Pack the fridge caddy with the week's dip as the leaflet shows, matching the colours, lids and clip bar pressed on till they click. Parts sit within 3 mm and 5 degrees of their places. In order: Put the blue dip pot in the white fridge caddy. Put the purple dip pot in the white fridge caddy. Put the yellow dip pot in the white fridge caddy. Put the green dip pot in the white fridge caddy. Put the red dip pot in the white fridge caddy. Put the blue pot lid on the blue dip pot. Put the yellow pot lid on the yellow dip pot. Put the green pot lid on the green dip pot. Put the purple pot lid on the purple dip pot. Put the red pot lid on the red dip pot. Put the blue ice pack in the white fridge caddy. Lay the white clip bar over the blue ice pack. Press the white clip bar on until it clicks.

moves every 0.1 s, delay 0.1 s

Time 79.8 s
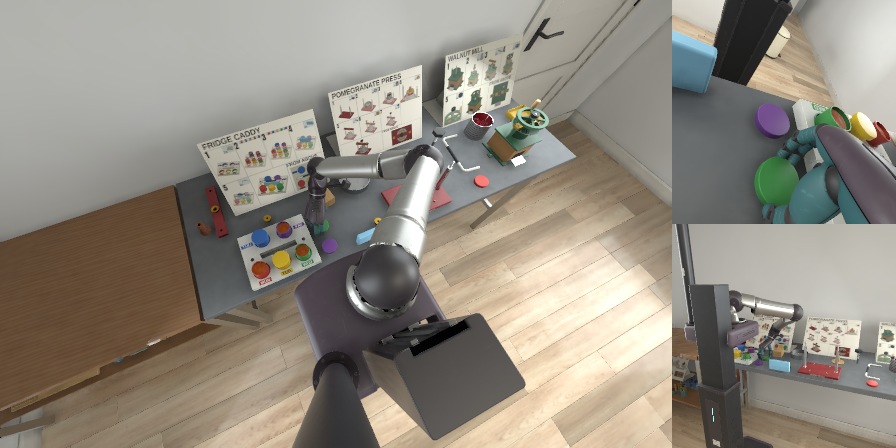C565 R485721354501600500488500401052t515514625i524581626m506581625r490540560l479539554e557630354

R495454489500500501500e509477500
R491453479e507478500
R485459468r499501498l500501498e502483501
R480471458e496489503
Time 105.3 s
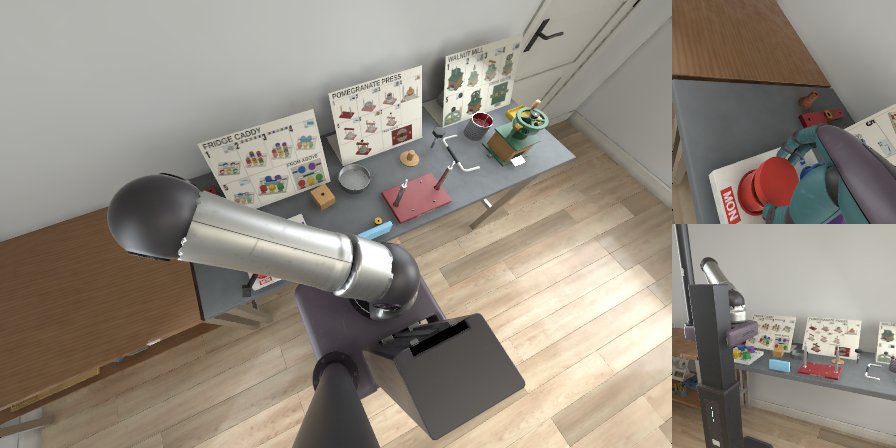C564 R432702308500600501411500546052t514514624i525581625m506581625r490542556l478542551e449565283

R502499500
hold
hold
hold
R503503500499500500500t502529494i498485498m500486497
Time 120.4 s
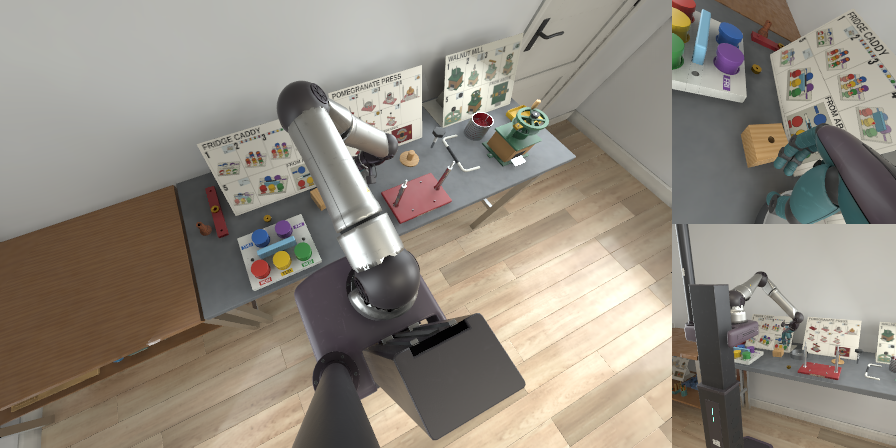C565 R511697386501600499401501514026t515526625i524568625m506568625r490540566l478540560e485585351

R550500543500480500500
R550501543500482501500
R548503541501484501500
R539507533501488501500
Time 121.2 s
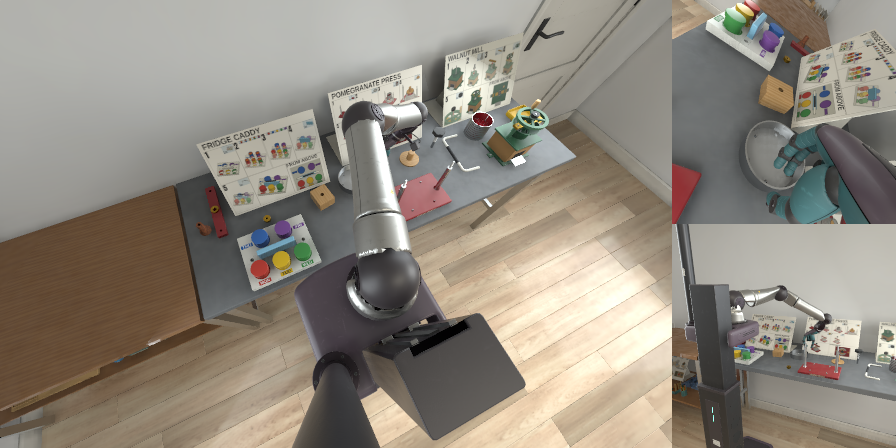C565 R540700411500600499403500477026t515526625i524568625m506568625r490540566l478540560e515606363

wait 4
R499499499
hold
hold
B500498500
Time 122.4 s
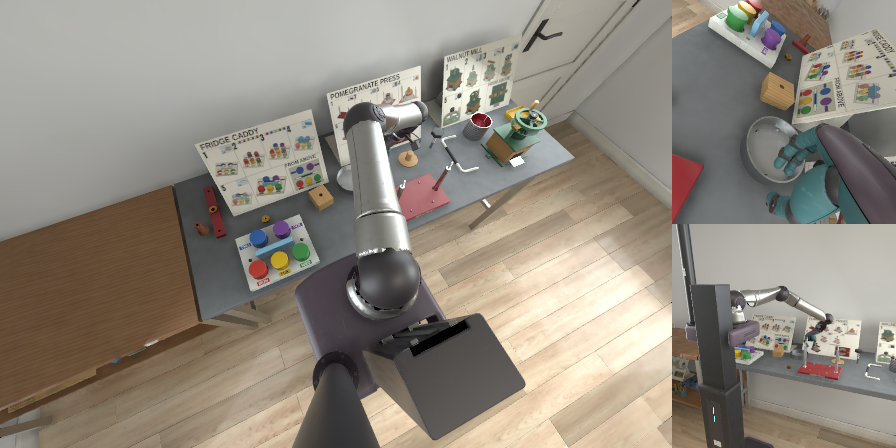C565 R540700411501600500403501477026t515526625i524568625m506568625r490540566l478540560e518606364

B496453500
B495446500
B495440500
B495435499
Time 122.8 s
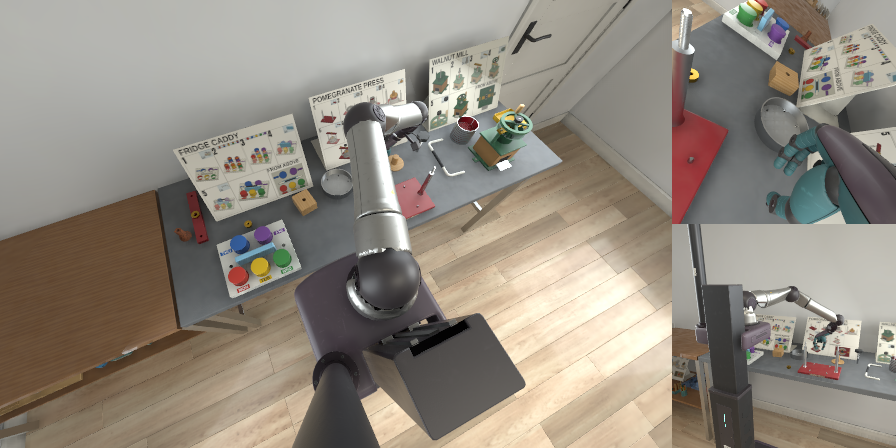C565 R540700411501600500403501477026t515526625i524568625m506568625r490540566l478540560e516606363

B495431499
B494430500
B494430500
B494431500
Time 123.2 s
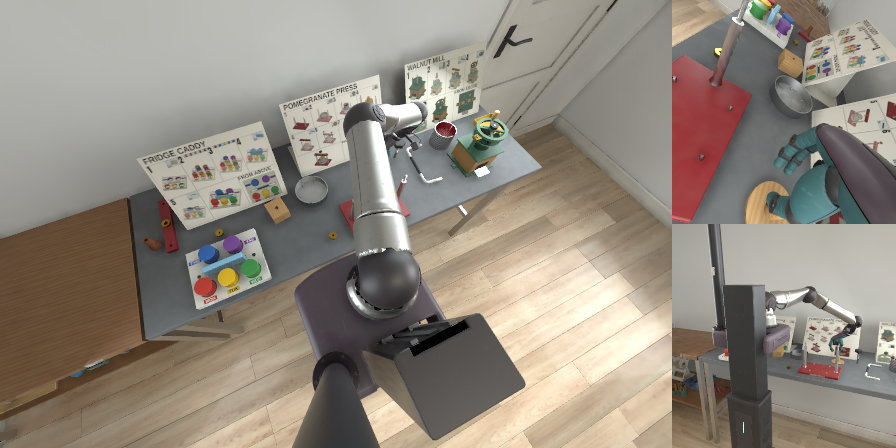C565 R540700411500600500403500477026t515526625i524568625m506568625r490540566l478540560e520606364

B495433500
B495438500
B496444499
B496451499
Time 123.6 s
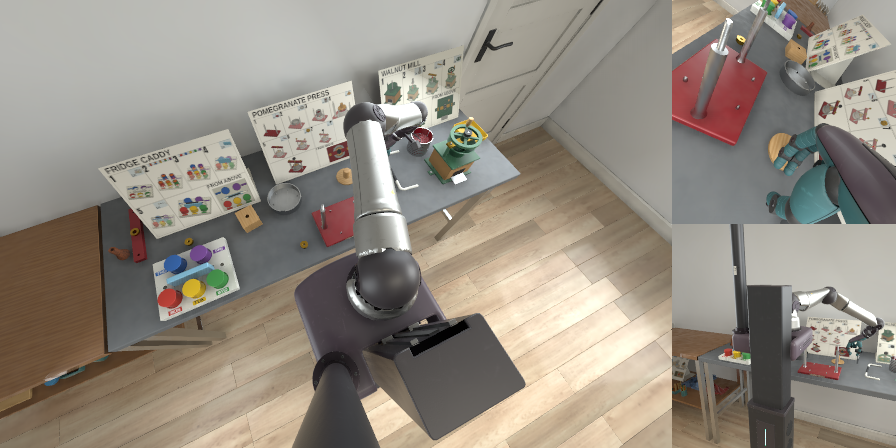C565 R540700411500600500403500477026t515526625i524568625m506568625r490540566l478540560e515606363

B497458500
B497467500
B498477500
B499487500
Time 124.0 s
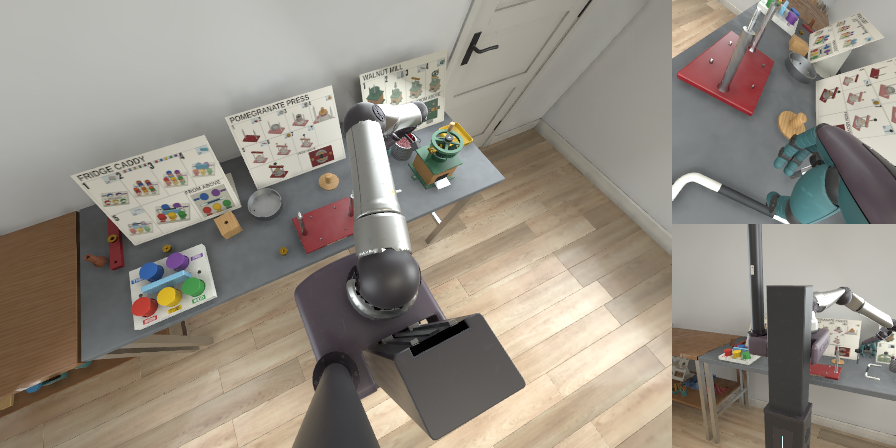C565 R539700411500600500403500477026t515526625i524568625m506568625r490540566l478540560e515606363

hold
hold
hold
hold
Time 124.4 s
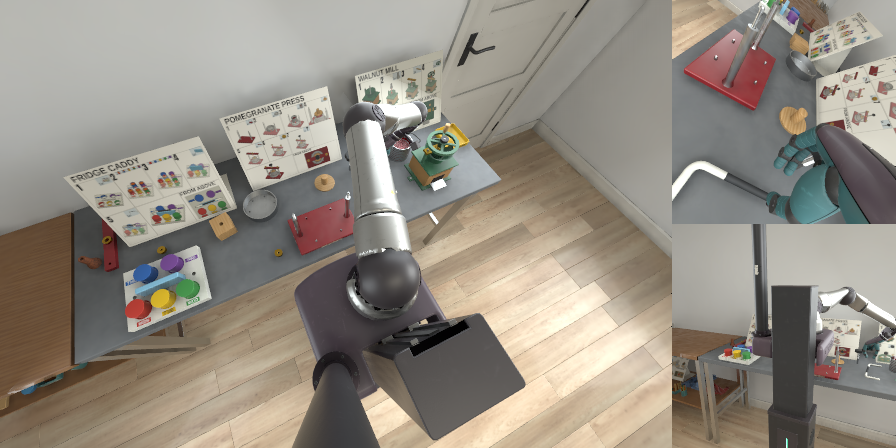C565 R540700411500600500403500477026t515526625i524568625m506568625r490540566l478540560e515606363

hold
R499511499
R498522499
R497531499500499500500
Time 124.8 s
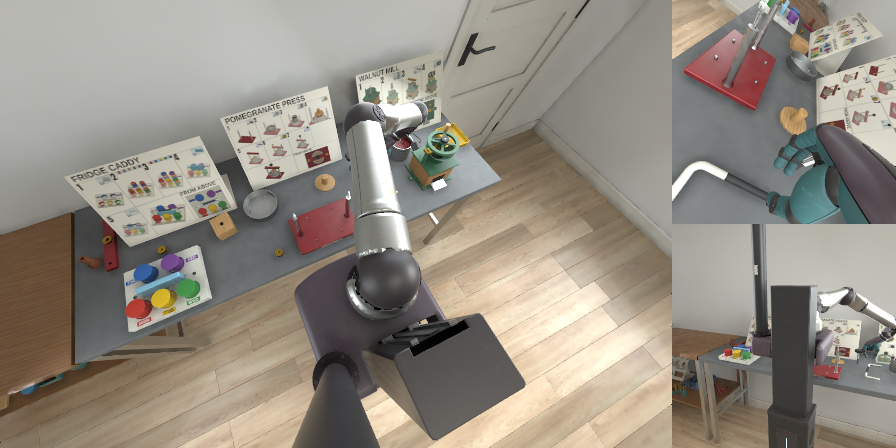C565 R540701411500600500403500477026t515526625i524568625m506568625r490540566l478540560e516607363

R498530499
R498520499
hold
hold
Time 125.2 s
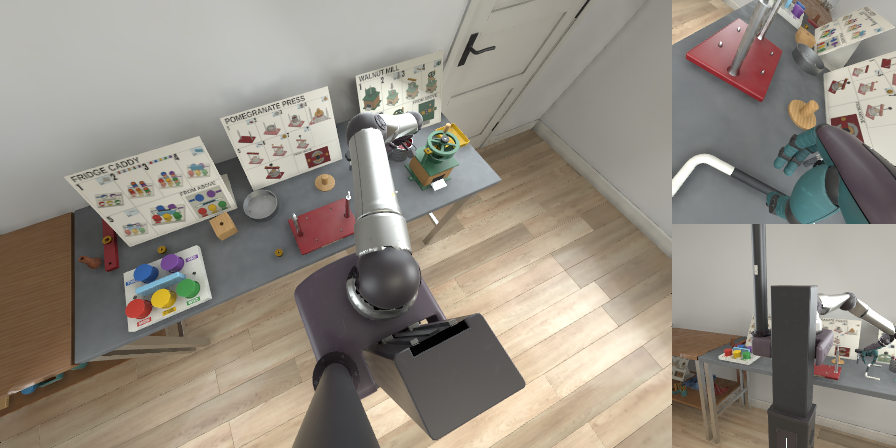C565 R539710411500600499403500476026t515526625i524568625m506568625r490540566l478540560e518614363

hold
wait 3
R499511499500496501500
R497522498501493501500
R498531498
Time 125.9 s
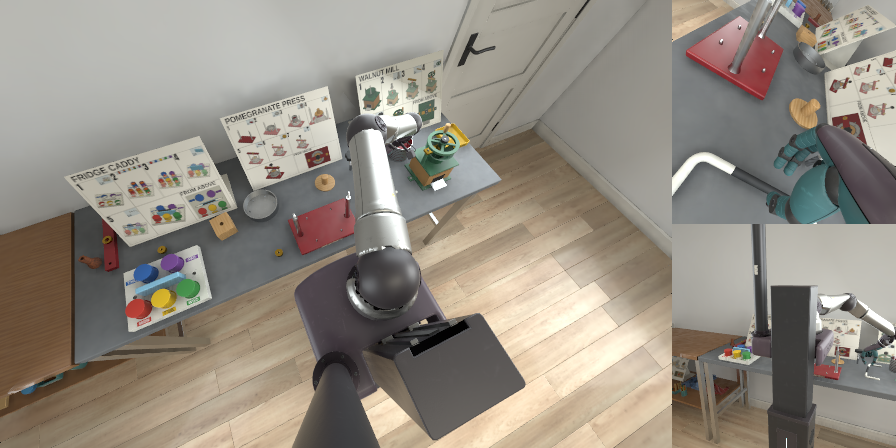C565 R539711411500600500403500476026t515526625i524568625m506568625r490540566l478540560e518615363

R498529499
R499520499500499500500
hold
hold
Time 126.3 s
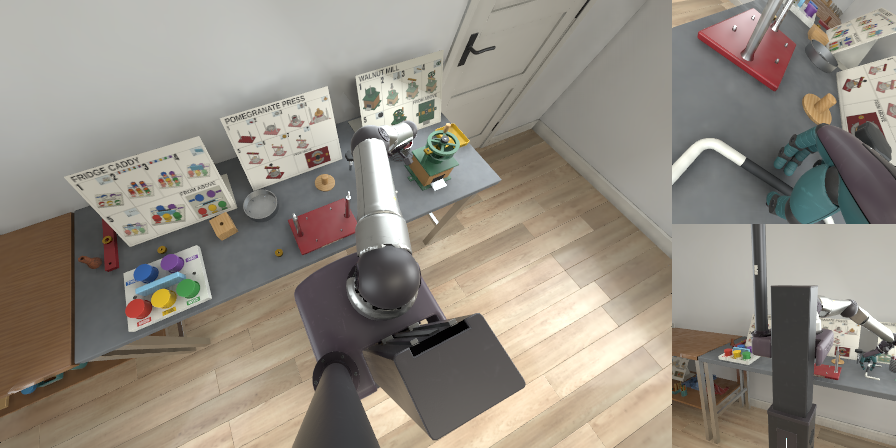C565 R538722411500600500405500470026t515526625i524568625m506568625r490540566l478540560e521623362

hold
R500501498t500505500i500495500m500495500
hold
Rt500506500i500494500m500495500
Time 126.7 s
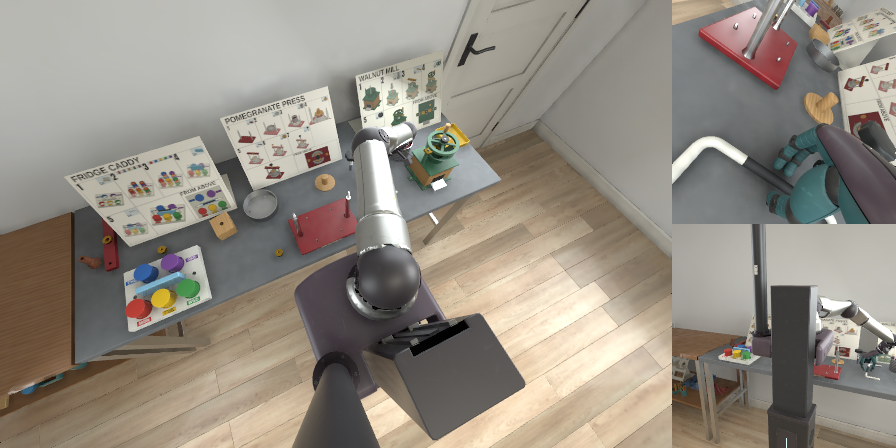C565 R538722411500600500405500470023t515527625i524565626m506565625r490540566l478540560e521624363

R499502498500500500500t500506500i500494500m500495500
Rt500507500i500494500m500495500
R499502498t500508499i500494500m500495500
Rt500509499i500494500m500495500
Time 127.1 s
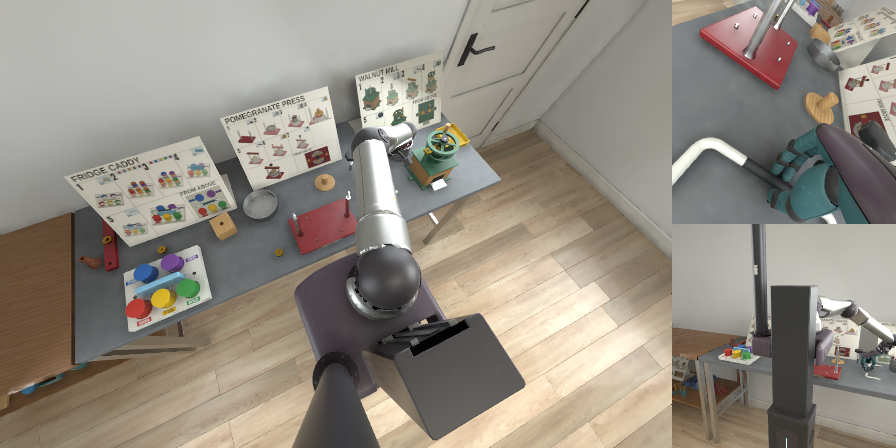C565 R538722411500600500405500470014t515530626i524559626m506559625r490540566l478540560e521623363

Rt500509499i500494500m500495500
Rt500504499i499497499m500499500
Rt500509497i499496498m500498498r500500499l501500499
Rt501513495i498495497m500496497r500500497l501500498e507496500
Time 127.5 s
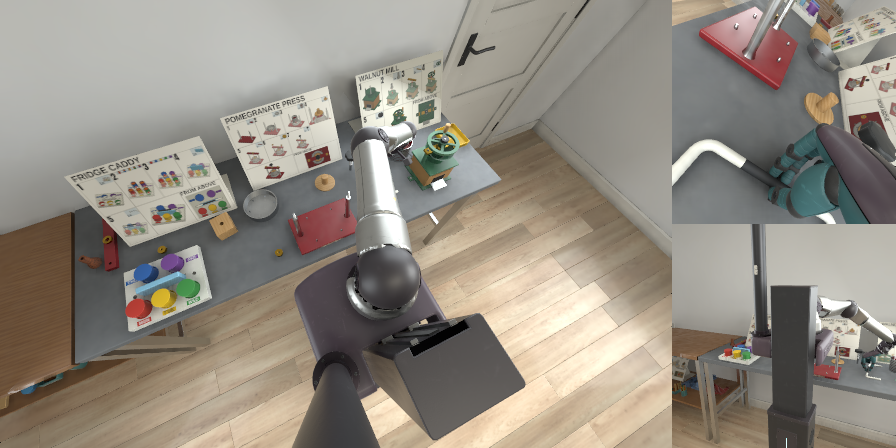C564 R538722411500600500405500470008t515532626i524555626m506556626r490540566l478540560e521623363

Rt501516495i498493497m500495497l501500497e513492501
Rr500500497e517488501
Rr500500497l500500498e519489501
Rr500500497l500500498e519489500
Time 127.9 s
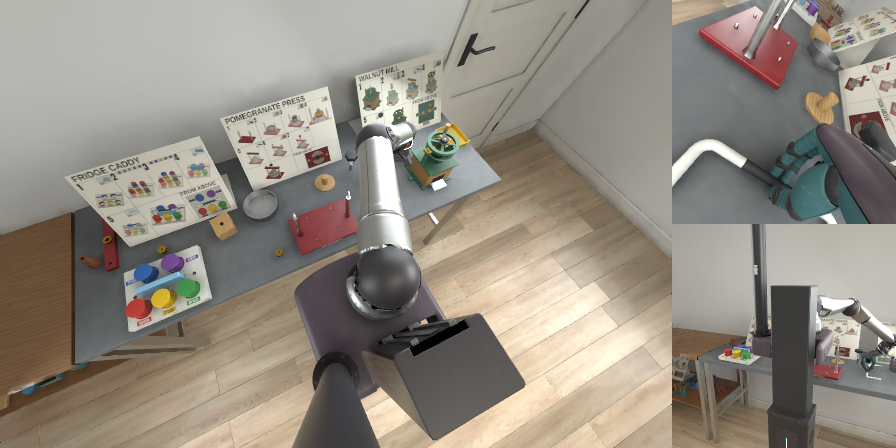C564 R538722411500600500405500470007t515533625i524555626m507555625r490540563l479540557e524621363

R499500498r500500497l500500498e520489500
R499489498500501501500
R499475498499503501500r500501497l500501498
R497455497499505502500
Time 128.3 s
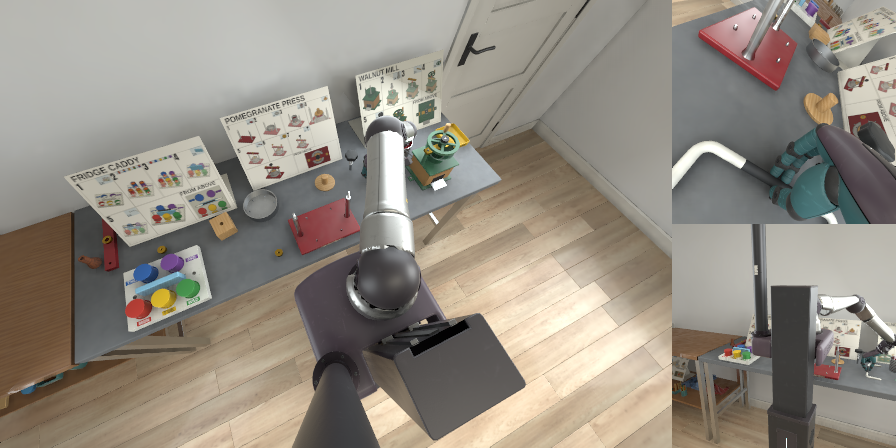C565 R538721411500600500404500471007t514534625i524555626m507556625r490540559l479540554e530616363

R493442495499507503500
R488436492499508503500t502514496r499501498l500501498
R482436489499509503500
R476439486499510504500e482440486
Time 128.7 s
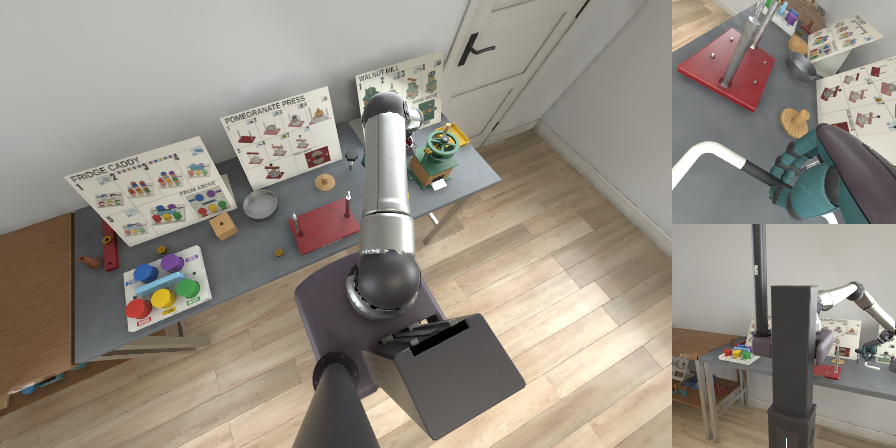C565 R535702409497600500402497479007t514534625i524555626m507556625r490541557l478541552e527599362

R470442482499511504500r500502499e482440482
R464447479499511505500
R459452476499511505500
R454458474499512505500
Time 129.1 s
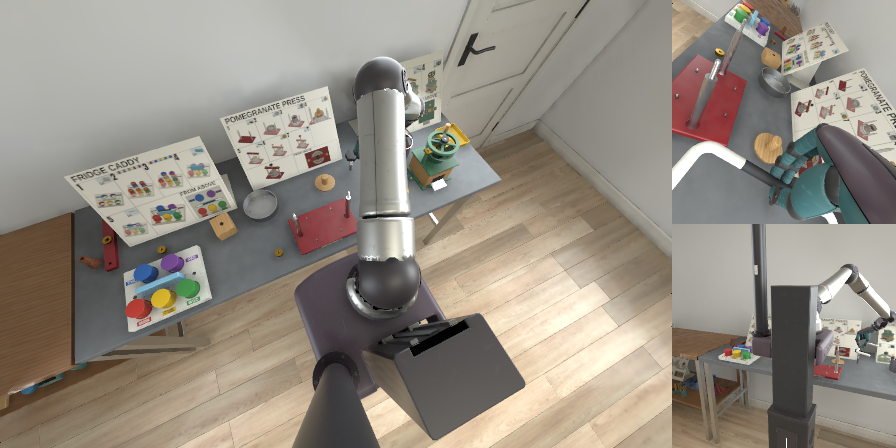C565 R525682404492600500401492492007t514534625i524555626m507556625r490543556l478542551e520578356

R451463472500512505500
R448468470500513505500
R447473469500513505500
R446477468500514505500
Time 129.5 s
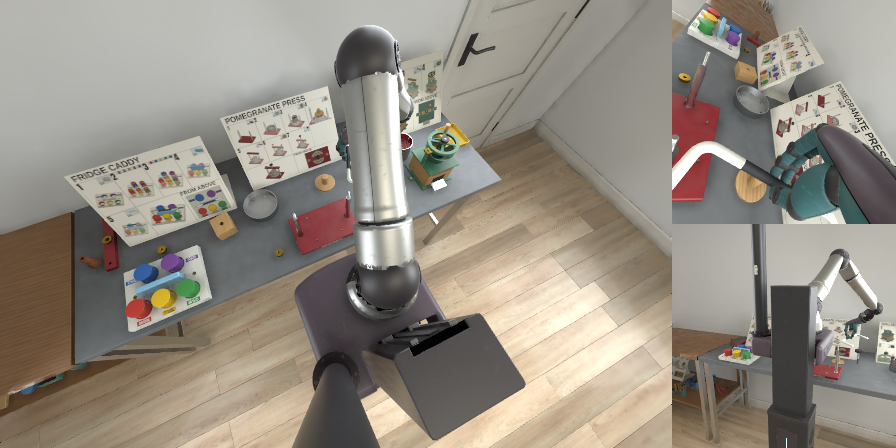C565 R510671396487599501401487504007t514534625i524555626m507556625r490543556l478542551e511561346

R445481468500514506500
R444484467500514506500
R443487467501514506500
R443489467501514506500
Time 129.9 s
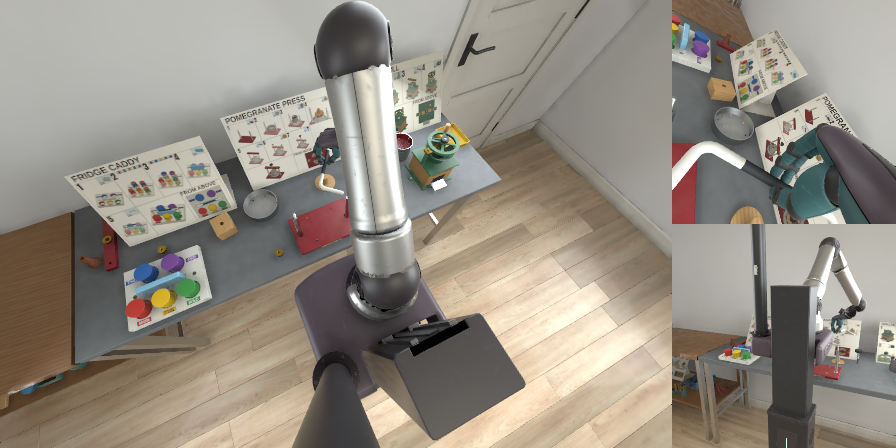C565 R490664386481598504404480521007t514534625i524555626m507556625r490543556l478542551e505549334

R443491466502514506500
R443494466502514505500
R442496466502514505500
R442497466502515505500t503514496m499495498
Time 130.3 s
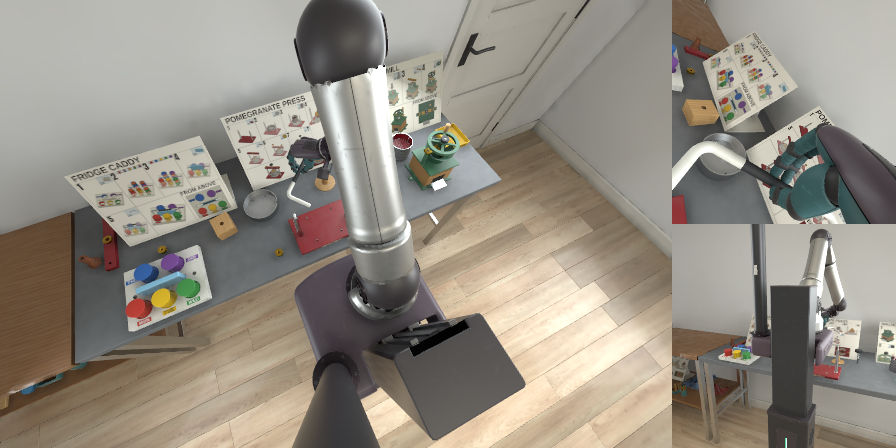C564 R467661374475596511412473538007t514534625i524555626m507556625r490543556l478542551e500541323

R442498466502515505500
R443499465503515505500
R443501465503514505500
R443501466504515505500e457505467
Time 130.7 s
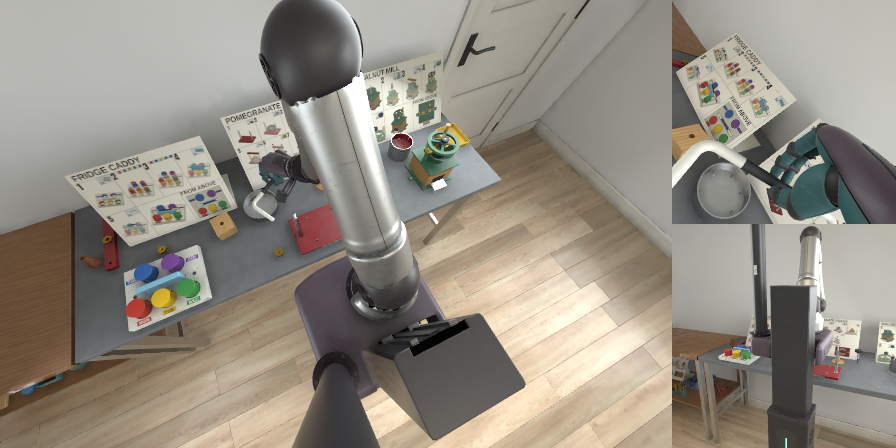C564 R446660363472594518421467552007t515534625i524555626m506556625r490543556l478542551e493538314

R443502467504515505500e454508463
R443503466504515504500e453511458
R443504467504514504500e456514456
R443505467504514504500
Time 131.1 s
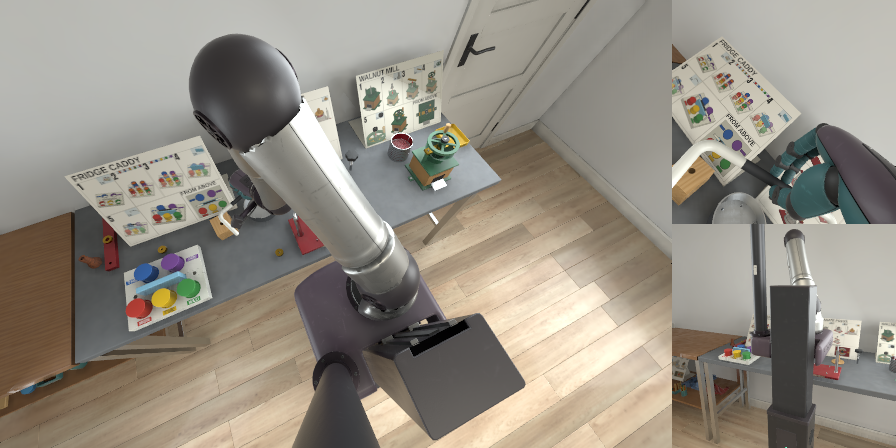C564 R426661352471592527433461563007t515534625i524555626m506556625r490543556l478542551e478541302

R444507467504514504500
R443508466504513504500
R443510466504513503500
R444513467504512503500
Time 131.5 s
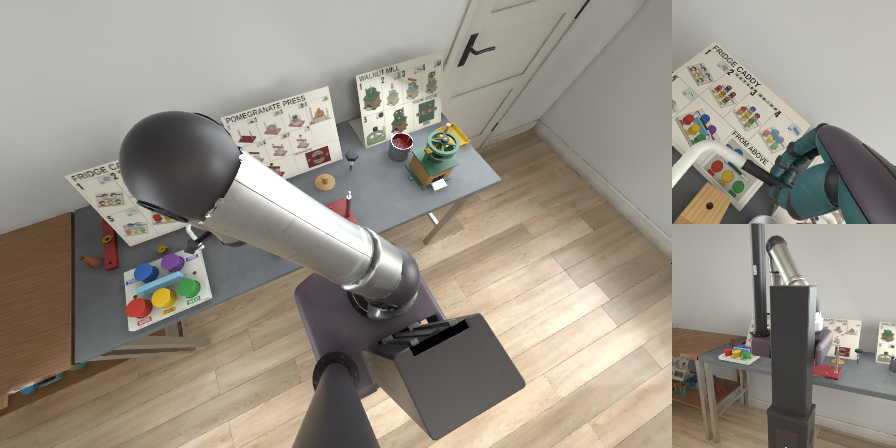C564 R405664341472589535445455570007t515534625i524555626m506556625r490543556l478542551e464547287

R445517467503512503500
R446522468503511503500
R448527469503511502500
R454535472503510502500
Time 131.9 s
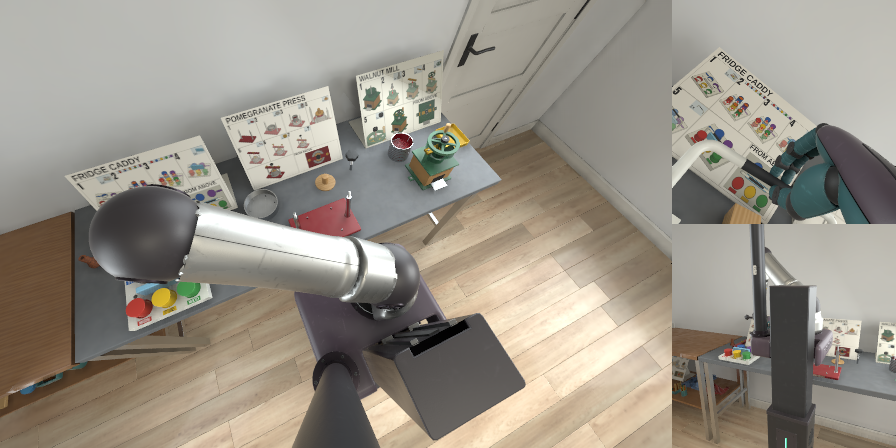C564 R385670331475587543457450575007t515534625i524555626m506556625r490543556l478542551e453559275

R462541477503509502500
R475541484502507502500
R486535491502505501500
R496521497
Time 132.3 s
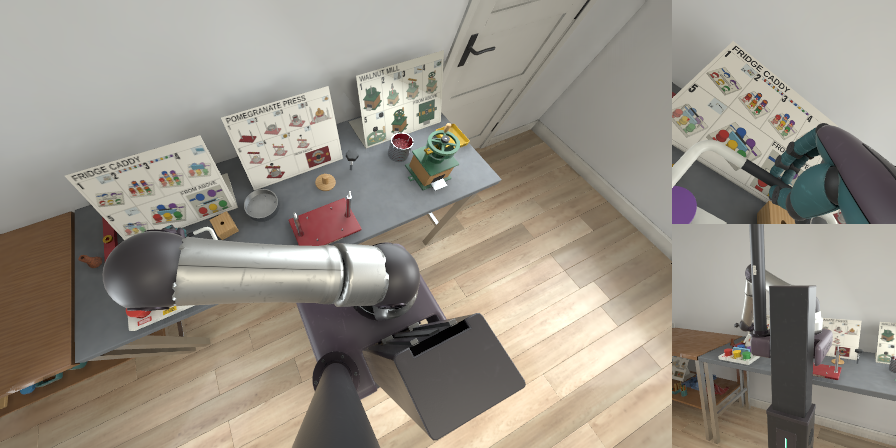C564 R373684324478585548466447578007t515534625i524555626m506556625r490543556l478542551e443577271

R500509499
hold
hold
hold
hold
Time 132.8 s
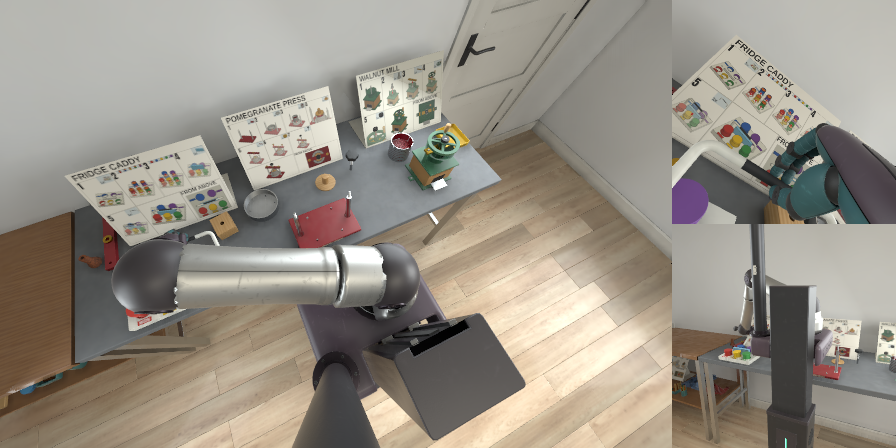C564 R372688323478585549467447578007t515534625i524555626m506556625r490543556l478542551e440583270

hold
R502499500
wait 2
B500504500
B500513500
B500527500
B500539500
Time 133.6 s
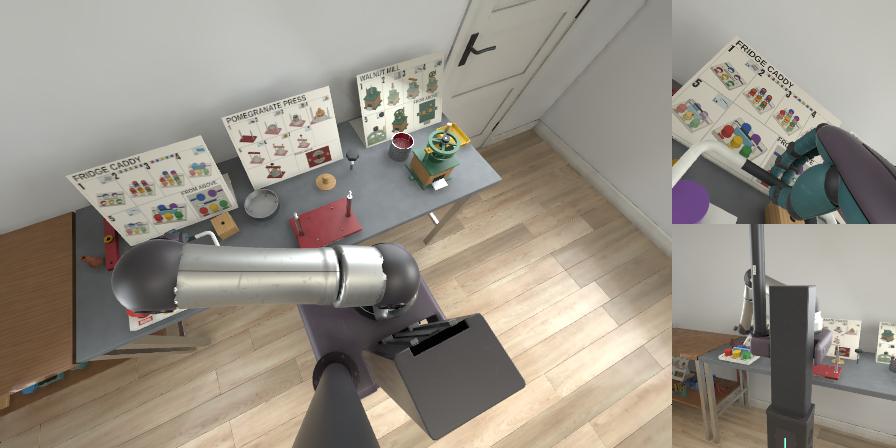C564 R371688323478585549467447578007t515534625i524555626m506556625r490543556l478542551e439583270

B499547500
B499548500
B499545500
B500536500
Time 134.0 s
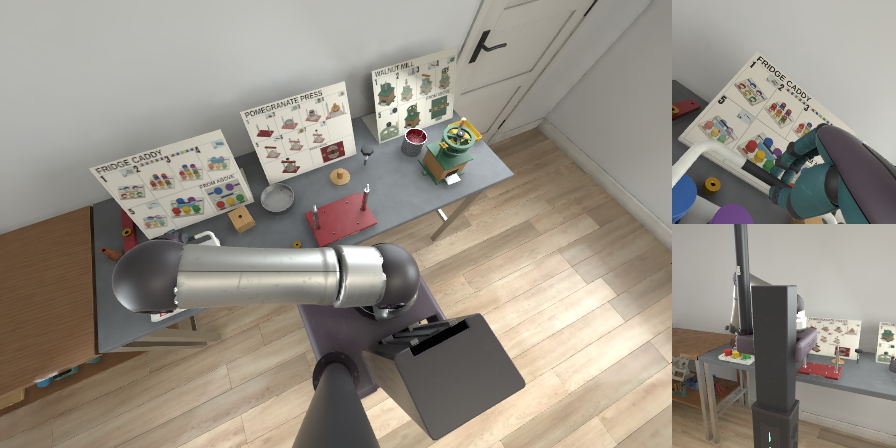C564 R372688323479585549467447578007t515534625i524555626m506556625r490543556l478542551e440583271

B500524500
B500510500
hold
hold
